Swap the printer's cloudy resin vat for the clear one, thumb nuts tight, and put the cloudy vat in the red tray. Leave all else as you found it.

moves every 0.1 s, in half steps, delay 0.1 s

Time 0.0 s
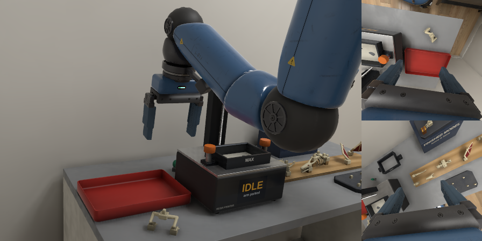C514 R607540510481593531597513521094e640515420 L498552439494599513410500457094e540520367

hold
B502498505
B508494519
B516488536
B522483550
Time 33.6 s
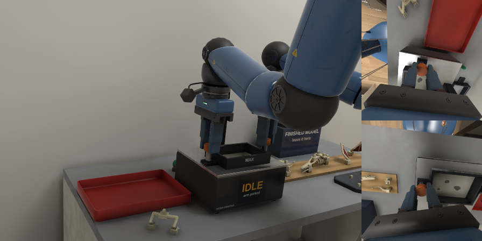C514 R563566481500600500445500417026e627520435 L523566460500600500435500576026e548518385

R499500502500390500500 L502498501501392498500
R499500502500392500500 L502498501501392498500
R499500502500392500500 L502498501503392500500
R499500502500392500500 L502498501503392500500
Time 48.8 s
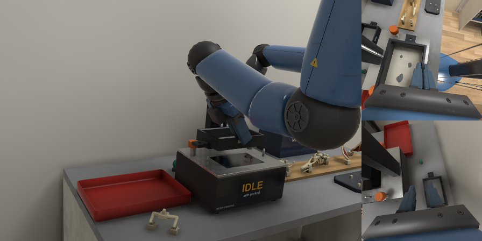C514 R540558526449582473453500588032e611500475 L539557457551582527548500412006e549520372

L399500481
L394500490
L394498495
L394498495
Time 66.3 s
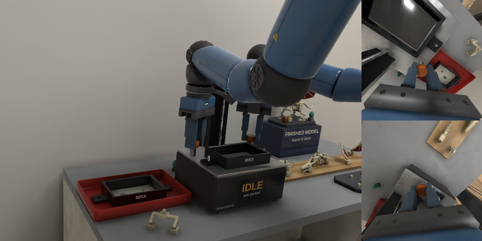C514 R556569496500600500596500472026e617516445 L514569473500600500440500420027e542511398

R500484500 L500484500
R501474498500498500500 L501472498500498500500
R502466494500492500500 L504464495500490500500
R507468485500478500500 L510468488500474500500
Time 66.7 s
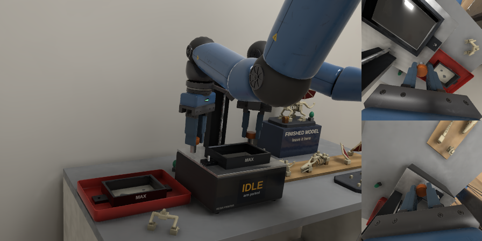C514 R556565496500600500596500472026e617516445 L514565473499600500441500419026e542511398

R510476475500460500500 L516478477500456500500
R515488466500444500500 L521488468500438500500
R518494460500432500500 L525496464500428500500
R519498456498428499500 L526498462500424500500
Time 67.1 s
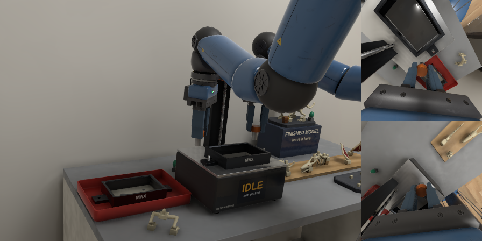C514 R558560491500600501600500501026e620517442 L517560469499600500470500405026e544514394

R518500460498430499500 L525500464500428500500
R513504469500444500500 L519504471500442500500
R508508478500462500500 L514508480500458500500
R505508488500480500500 L506508490500476500500
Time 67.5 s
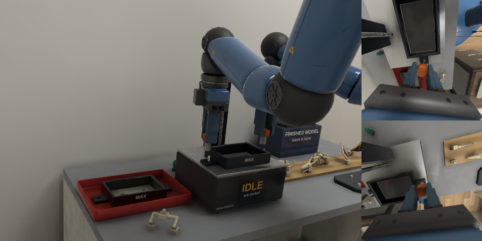C514 R562561482500600501585500552026e626519436 L523560461499600500525500403026e548517386

R503506497 L501506498
L500504500
hold
R500500500
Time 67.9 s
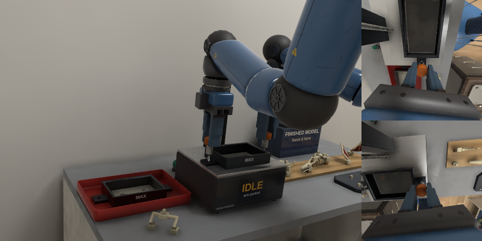C514 R562562481500600500582500557026e626519436 L523562460499600500531500405026e548517385

hold
hold
R500502500 L500500500
R501504498 L500504500
R501506498 L502508501
